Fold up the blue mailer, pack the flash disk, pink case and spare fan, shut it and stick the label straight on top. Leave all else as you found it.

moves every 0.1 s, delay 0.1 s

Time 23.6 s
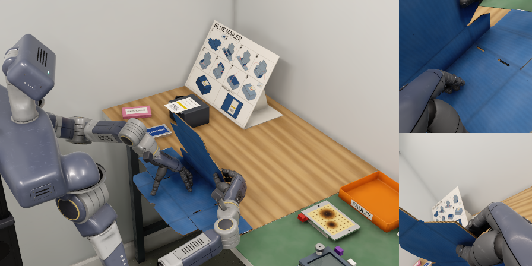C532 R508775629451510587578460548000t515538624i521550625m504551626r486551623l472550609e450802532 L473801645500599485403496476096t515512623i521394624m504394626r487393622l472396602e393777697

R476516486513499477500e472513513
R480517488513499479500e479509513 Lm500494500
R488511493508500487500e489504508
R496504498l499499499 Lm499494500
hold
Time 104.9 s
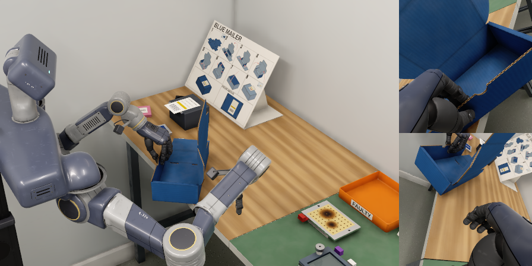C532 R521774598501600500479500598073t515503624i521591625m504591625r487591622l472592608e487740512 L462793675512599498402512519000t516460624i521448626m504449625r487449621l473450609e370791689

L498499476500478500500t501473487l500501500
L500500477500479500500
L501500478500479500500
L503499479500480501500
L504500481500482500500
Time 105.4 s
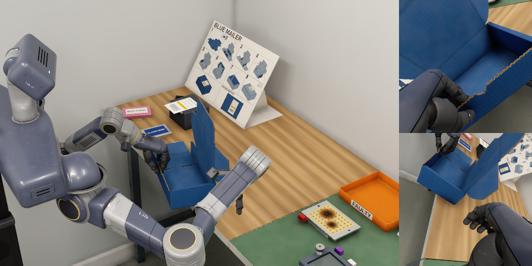C532 R521774598501600500479500598073t515503624i521591625m504591625r487591622l472592608e487740512 L463793661511599503404512475000t516460624i521448626m504449625r487449621l473450609e380796682

L505500483500484500500e526494498
L505499485500485500500
L505499487500486500500
L504499489500488500500t501473488l501502499
L504500492500491500500
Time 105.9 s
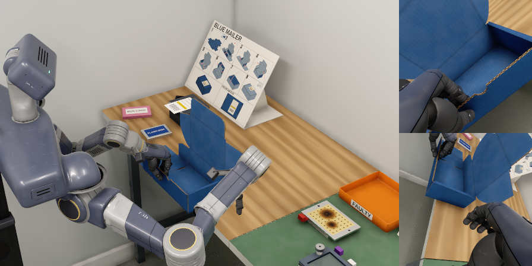C532 R521774598501600500479500598073t515503624i521591625m504591625r487591622l472592608e487740512 L466793653510599506415512449000t516460624i521448626m504449625r487449621l473451609e393793679

L503500494500493500500
L501499496500495500500
L500499498
hold
L499500500
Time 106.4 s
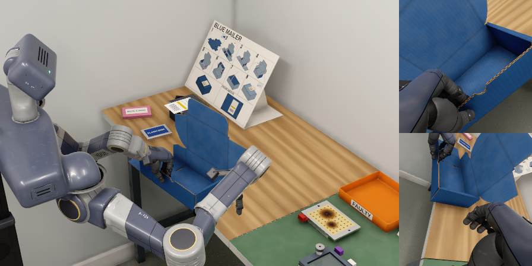C532 R521774598501600500479500598073t515503624i521591625m504591625r487591622l472592608e487740512 L467793651510599507419512443000t516460624i521448626m504449625r487450621l473451609e397792678

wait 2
R487498516501495497500 L499499502500502500500
R476497533502490494500 L498499503500505500500
R472497540503488492500e510498517 L497500505500508500500t500473487r500501500
R472497539504489492500 L498500506500509500500
R472496538504489493500 L498499504500508500500
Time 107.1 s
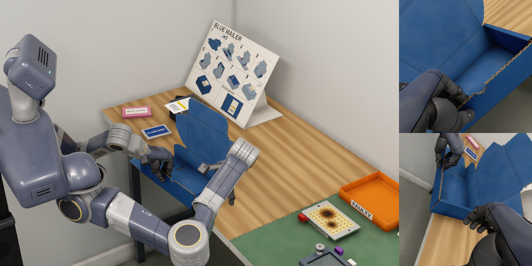C532 R512773612509599505466499594073t515503624i521591625m504591625r487591622l472592608e491740519 L467793652510599506414512451000t516460624i521447626m504449625r487450621l474452609e394793679

R473497538504488493500e511498525 L499499503500507499500t500474487r501502499l499500500
R474501537503490494500 L499500503500506499500
R474505537502492495500 L498500502500504500500
R475510537502494497500
R478512535502497498500e507501529 L499499500
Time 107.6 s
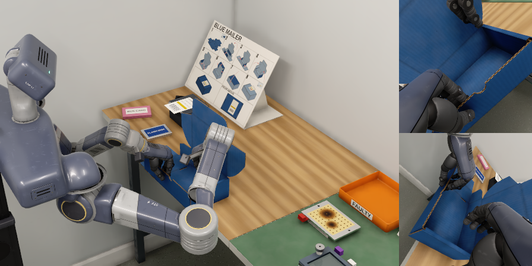C532 R498774633519597512449499586073t515503624i521591625m504591625r487591622l472592608e496741533 L467793654511599505409512460000t516460624i521447626m504449625r488451620l473452609e390794680

R487508521
R495502506
hold
hold
hold
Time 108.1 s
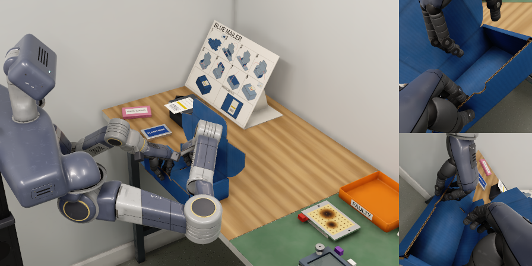C532 R494777641520597514447499585073t515503624i521591625m504591625r487591622l472592608e497740538 L467793654511599505409512460000t516460624i521447626m504449625r488451620l473452609e390794680

hold
R495511509500497500500 Lt499486495i500510496m500503498r500501500
R492524517500495500500 Lt500499500i500501500m500501500r500501500
R493530514 Lt500501500i500499500m500498500r500498500l500498500
R496531506e498515504 Lt500502500i499497500m500497500r500496500l500497500
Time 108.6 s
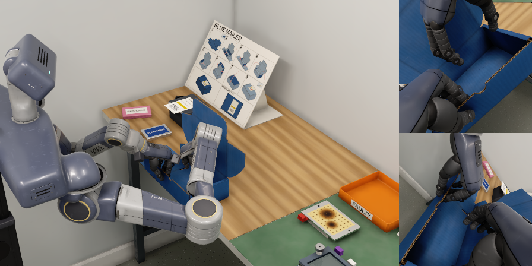C532 R492784646519597515444498583073t515503624i521591625m504591625r487591622l472592608e497745542 L467793654511599505409512460000t516462625i521446627m504449626r488451621l473452609e390794680

R498531501e498513502 Lt499503499i500494500m500496499r500495500l499496500
R499531500 Lt499507499i500489499m500491500r500492500l499488501
R499528500 Lt499516499i500481498m500489499r500487500l499479501
R499523500 Lt500517500i500481498m500486500r500484501l500480501
R498518500 Lt500511500i500487499m500486500l500488500
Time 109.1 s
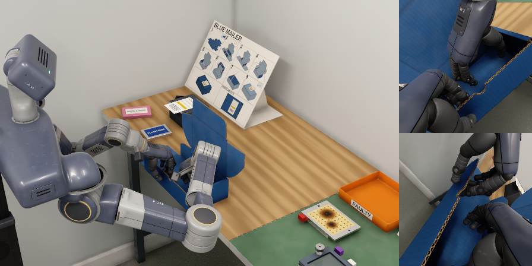C532 R491801647519597515444498583073t515503624i521591625m504591625r487591622l472592608e496753542 L467793654511599505409512460024t515474624i521433625m504437624r488438621l471434610e390794680

R498515499 Lm500490501r499489501l501492499
R500516499t501500501 Li500499500
R501516500498499500500t502501501
Rt503501501
Rt503502501i503502500
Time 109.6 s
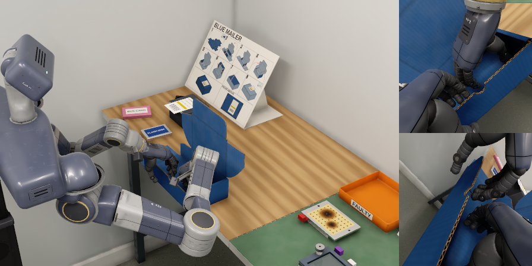C532 R490802647519597516444498583074t513501624i519589625m504591625r487591622l472592608e495754543 L466793653511599505409512460042t515482624i521424625m504425625r487424622l473423609e390794680

Rt504502501
Rt504503501i503503500 L501500501
Ri503503501 L502500502
R501516498t504504501i503504501 L503501502
hold
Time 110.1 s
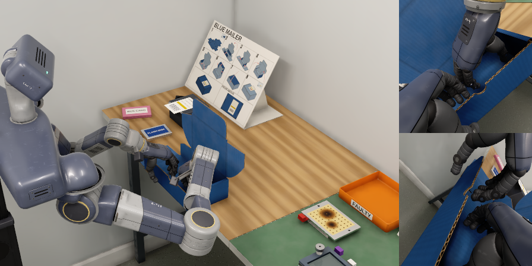C532 R491802647520597516444498583073t514502624i520589625m504591625r487591622l472592608e495754543 L467793654511599505409512460042t515482624i521424625m504425625r487424622l473423609e390794680

Ri504504500
Rt503502500i502502500
Rt502506500i501498500m500498500
Rt502511500i501495500m500497500 L500496502t500505501i500495500m500494500r500495500l500494500
L495477504t500514501i500487500m500486500r500487500l500489501e512487510
Rt502510501i501497501m500499500 L490461507t500521500i500481500m500481500r501483500l500484498e520478515
Rt502507501i501498501m500501500 L488460511497501500500t500524499i500476499m500477500r501480500l500484495e517480514
